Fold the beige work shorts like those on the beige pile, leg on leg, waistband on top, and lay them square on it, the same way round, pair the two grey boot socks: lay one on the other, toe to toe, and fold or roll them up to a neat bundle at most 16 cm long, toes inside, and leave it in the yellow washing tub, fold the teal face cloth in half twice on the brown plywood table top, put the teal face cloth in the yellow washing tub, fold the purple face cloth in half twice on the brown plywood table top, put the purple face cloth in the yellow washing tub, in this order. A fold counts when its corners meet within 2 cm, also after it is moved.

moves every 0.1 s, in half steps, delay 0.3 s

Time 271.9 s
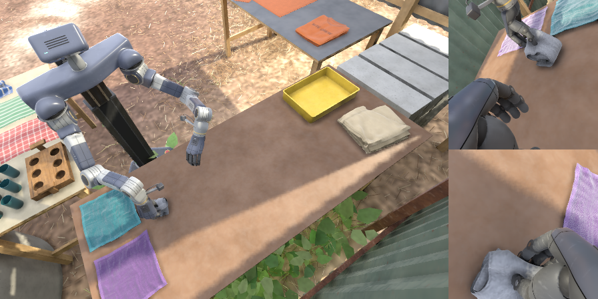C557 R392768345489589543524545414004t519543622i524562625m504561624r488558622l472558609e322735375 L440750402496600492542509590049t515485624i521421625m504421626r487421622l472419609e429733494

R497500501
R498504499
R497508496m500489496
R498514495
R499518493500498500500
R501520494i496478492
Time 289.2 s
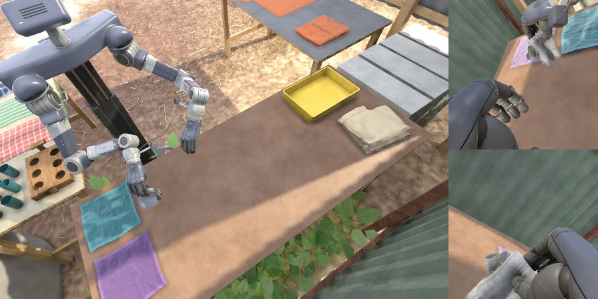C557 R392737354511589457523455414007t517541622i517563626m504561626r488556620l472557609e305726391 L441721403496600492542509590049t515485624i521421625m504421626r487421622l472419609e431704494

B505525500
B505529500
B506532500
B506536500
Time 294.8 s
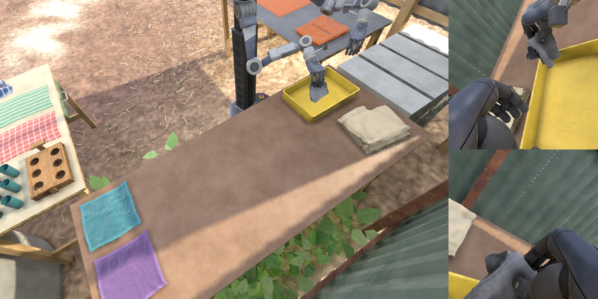C557 R612737503511589457523455414007t517541622i517563626m504561626r488556620l472557609e525726540 L662722552496600492542509590049t515485624i521421625m504421626r487421622l472419609e651704643

R502508496500494500500
R503512495500492500500
R503514495501492498500
R502518492499490497500
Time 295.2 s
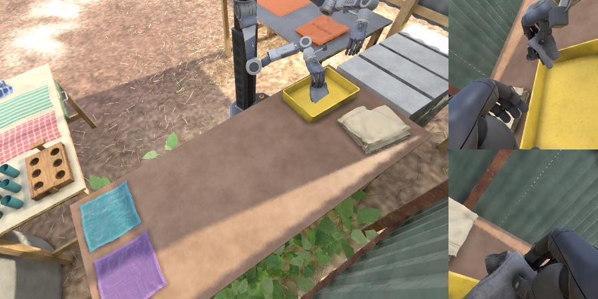C557 R612737502512589457525455414007t517541622i517563626m504561626r488556620l472557609e524726540 L662722552496600492542509590049t515485624i521421625m504421626r487421622l472419609e651704643

R504522493498488499500
R504522493500488500500
R503524495500488500500
R500526496498488499500
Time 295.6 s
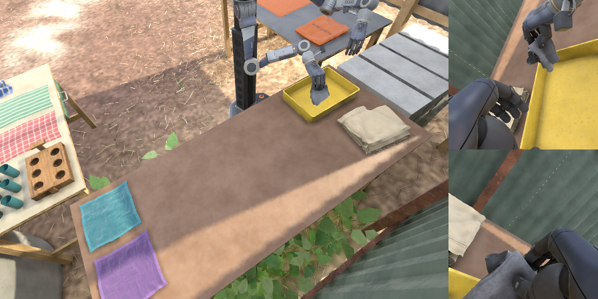C557 R614741500516589458531455416006t517541622i517563626m504561626r488556620l472557609e521727541 L662722552496600492542509590049t515485624i521421625m504421626r487421622l472419609e651704643

R499526497499488497500
R498526499501488498500
R497526501500488500500t503531483e483502503
R498528499
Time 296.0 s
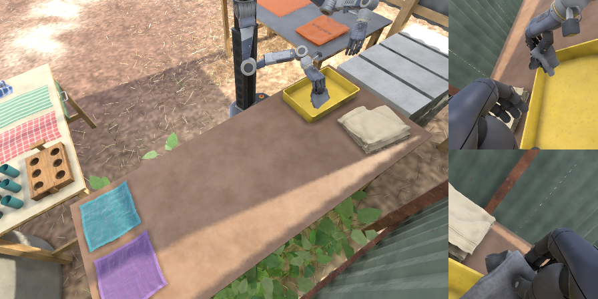C557 R615747499519589459539454420006t518541622i517563626m504561626r488555620l472557609e517728543 L662722552496600492542509590049t515485624i521421625m504421626r487421622l472419609e651704643

R497532501500496500500
R498536504
R496536503
R496532504
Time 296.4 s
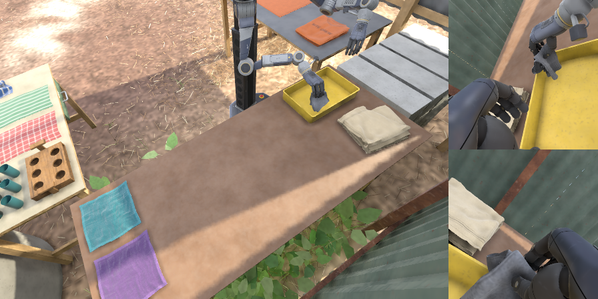C557 R615754499522589460544455423006t518541622i517564626m504561626r488555620l472557609e513730545 L662722552496600492542509590049t515485624i521421625m504421626r487421622l472419609e651704643

R495528506
R491522513502502501500
R485516522e491504513
R481514529504500502500
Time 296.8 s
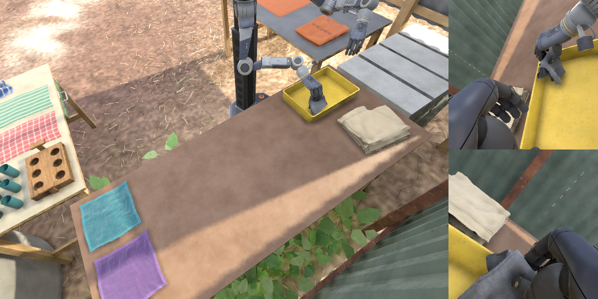C557 R615761500523589461545455423006t518541622i517564626m504561626r488555620l472557609e512731548 L662722552496600492542509590049t515485624i521421625m504421626r487421622l472419609e651704643

R478514531504500502500
R480514532504500502500
R484516528505500503500
R486520524507500504500
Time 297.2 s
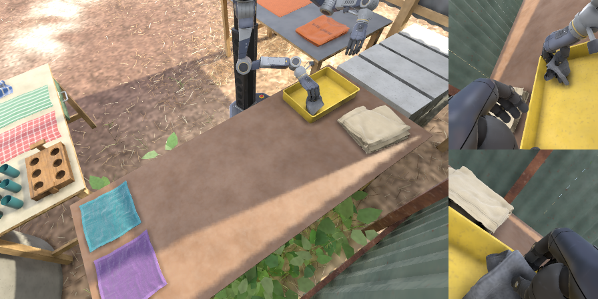C557 R612765504521590462545457422006t518541622i517563626m504561626r488555620l472557609e510732552 L662722552496600492542509590049t515485624i521421625m504421626r487421622l472419609e651704643

R485522522509500504500
R485524522509500504500
R486524520507500504500
R487524518506500505500t502532482
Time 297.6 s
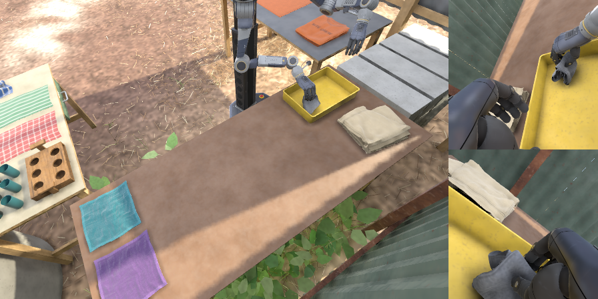C557 R608770510519592466546461420006t518541622i517563626m504560626r488555620l472557609e507735559 L662722552496600492542509590049t515485624i521421625m504421626r487421622l472419609e651704643

R488522514507502504500l500499500e499500502
R490520511505502503500
R492516507505500503500
R493510505m501488494
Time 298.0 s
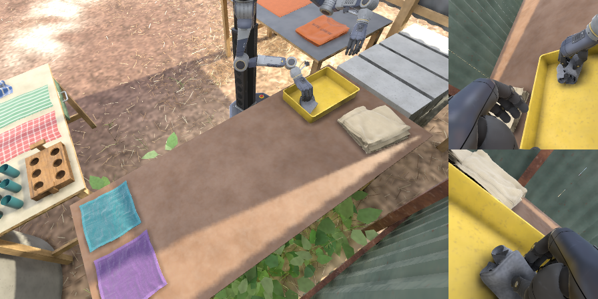C557 R606776515516595472547468418006t518541622i517563626m504560625r488555620l472556609e506735564 L662722552496600492542509590049t515485624i521421625m504421626r487421622l472419609e651704643

R494506504502500501500
Rm501488495
hold
hold
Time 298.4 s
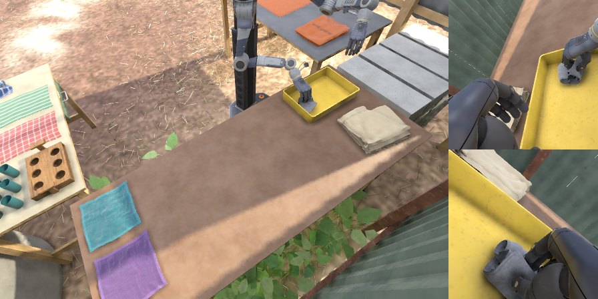C557 R605778516515596474548470417006t518541622i517563626m504560625r488555620l472556609e506736565 L662722552496600492542509590049t515485624i521421625m504421626r487421622l472419609e651704643

Rt502529485i503476491m500489495r500499500l500501500
R497498501t499514494i503484495m500495497r500503501l500505500
R498496499t497495501i502496499m500502500r499509501l499509500
R498496499t496491502i503500500m500503500l500508500
R498496499t496486502i503506500m500508500r500510500l500509500
Rt497491501i502503500m500504500r500503500l501503500
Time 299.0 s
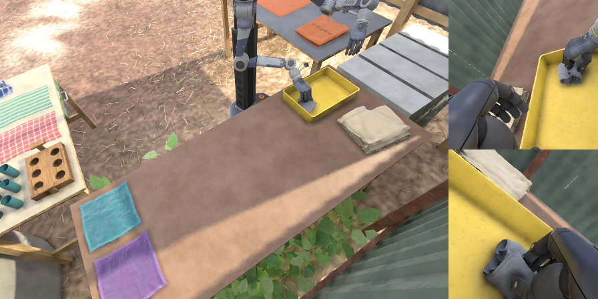C557 R605778516515596475548471417009t518538623i519563626m504561625r488559621l472561609e506736564 L662722552496600492542509590049t515485624i521421625m504421626r487421622l472419609e651704643

R497496501t498488499i501509499m500507499r500507500l501507500
R497496501t499497500i500502500m500501500r500502500l501503500
R498496499t500495500i499506500m500506500r500507500l500508500
R498496499t501498500
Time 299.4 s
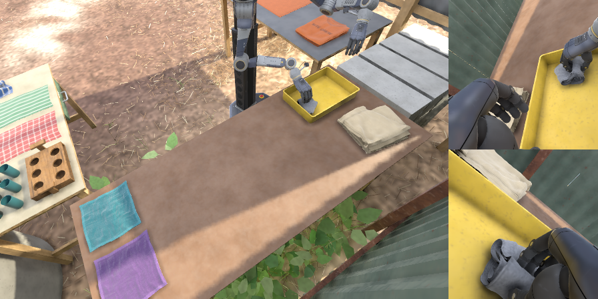C557 R605778516515596475548471417027t515525625i522567626m504567625r487567621l472568609e506735564 L662722552496600492542509590049t515485624i521421625m504421626r487421622l472419609e651704643

R497496501t501496500i500506500m500507500r500507500l500507500
R497496501t501499500i500502500m500502500r500502500l500502500
Rt500495500i500506500m500505500r500506500l500505500
R499496502t500497500i500503500m500503500r500503500l500503500
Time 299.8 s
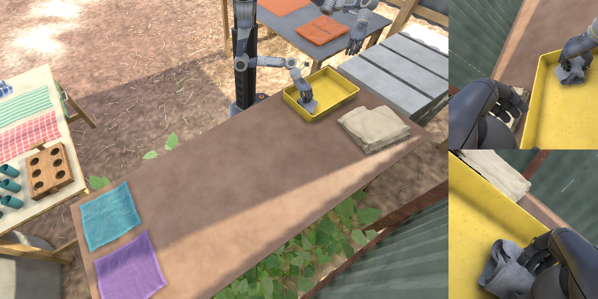C557 R605777515515596475547471417040t515519625i521574626m504574625r487575621l472577609e506735564 L662722552496600492542509590049t515485624i521421625m504421626r487421622l472419609e651704643

R500492500t500496500i500504500m500504500r500504500l500504500
R498486499t500497500
R499476497i500502500m500502500r500502500l500502500
R499466497t500498500i500502500m500502500r500502500l500502500
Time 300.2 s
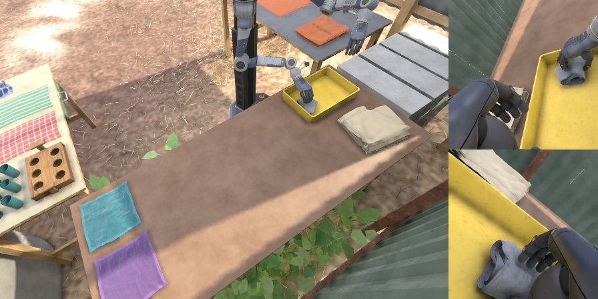C557 R605776515515596475548471417048t515516625i521578626m504578625r487579621l472581609e507735563 L662722552496600492542509590049t515485624i521421625m504421626r487421622l472419609e651704643

R498462499
R498458499
R499458497504500502500e505492467
R496458498507500504500e510490458
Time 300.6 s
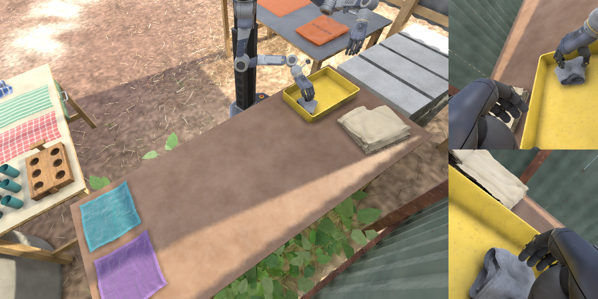C557 R606771515515596475548471417053t515513625i521581626m504581625r487582621l472584609e507735562 L662722552496600492542509590049t515485624i521421625m504421626r487421622l472419609e651704643

R495458497508500506500
R493460496509500504500
R491460496509500504500
R491460496509500504500
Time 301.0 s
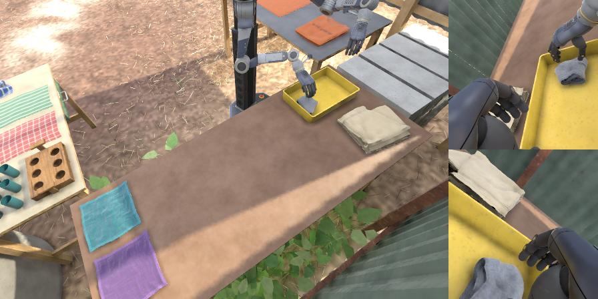C557 R605761514512597479548476416054t515512625i521581626m504582625r487582621l472584609e509733554 L662722552496600492542509590049t515485624i521421625m504421626r487421622l472419609e651704643

R491460496509500504500
R488464496506500505500
R490472497504498504500
R492484498504500502500
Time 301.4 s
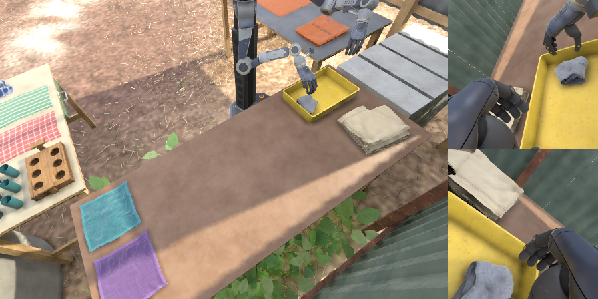C557 R604753513509598485549482415054t515512625i521581626m504582625r487582621l472584609e510732550 L662722552496600492542509590049t515485624i521421625m504421626r487421622l472419609e651704643

R496492500
hold
hold
hold
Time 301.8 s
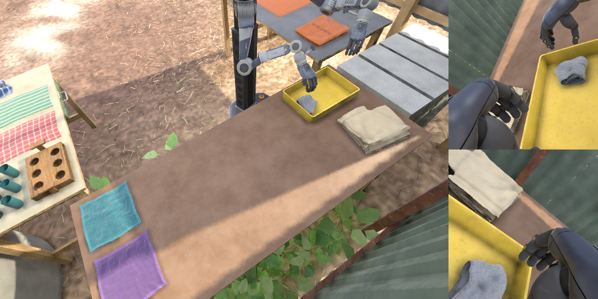C557 R602748513507599488549486414054t515512625i521581626m504582625r487582621l472584609e512730546 L662722552496600492542509590049t515485624i521421625m504421626r487421622l472419609e651704643

B500499500
B500496499
B500491499
B499486498
B499481498
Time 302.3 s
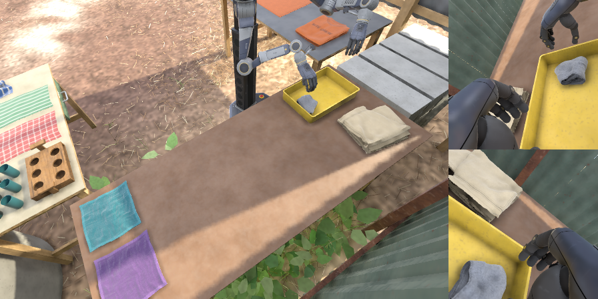C557 R602748513507599488549486414054t515512625i521581626m504582625r487582621l472584609e512730545 L662722552496600492542509590049t515485624i521421625m504421626r487421622l472419609e651704643

B499477497
B498472496
B498468496
B498464496
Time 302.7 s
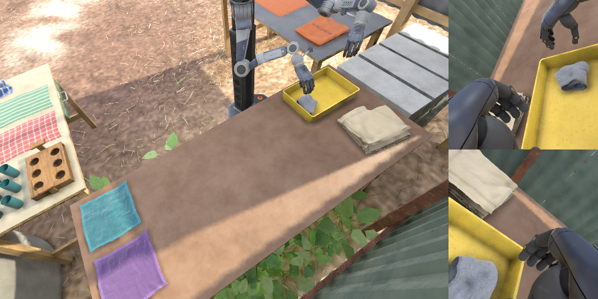C557 R596748507507599488549486414054t515512625i521581626m504582625r487582621l472584609e505730540 L655722545496600492543509590049t515485624i521421625m504421626r487421622l472419609e645704636

B498460495
B497456494
B497453493
B497449493
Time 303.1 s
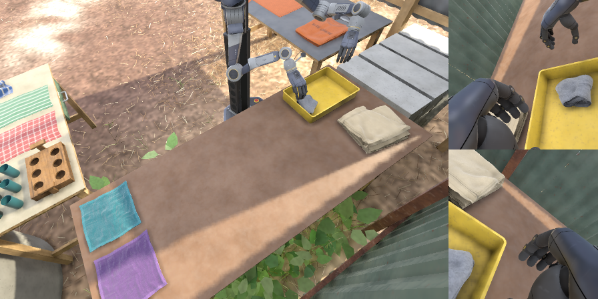C557 R582748496507599488547486413054t515512625i521581626m504582625r487582621l472584609e492730530 L642722534495600492544509589049t515485624i521421625m504421626r487421622l472419609e633704625

B497446493
B497443493
B496440492
B496437491
